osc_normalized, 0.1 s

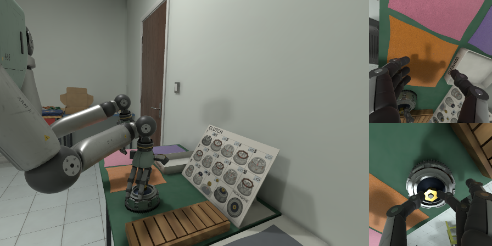R 483 -8 74, -1 2 -100, -64 -77 -1, 21, tips 0 -20 145, 23 78 144, 0 19 147, -23 78 145. L 502 277 134, 21 -1 -98, 94 28 20, 86, tips 0 52 145, 23 -50 146, 0 -51 146, -23 -51 147. Base. Camera 296 -658 458, 46 86 -19, 89 -46 7

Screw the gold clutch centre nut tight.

[0.000, 0.000, -0.003, 0.005, -0.002, -0.055, 0.91, 0.000, 0.000, 0.000, 0.000, 0.000, 0.000, 0.000, 0.000, 0.000, 0.000, 0.000, 0.000, 0.000, 0.000, 0.000, 0.000, 0.000, 0.000, -0.37, 0.000, 0.000, 0.000, 0.000, 0.000, 0.000, 0.000, 0.000, 0.000, 0.000, 0.000, 0.000, 0.000, 0.000, 0.000]
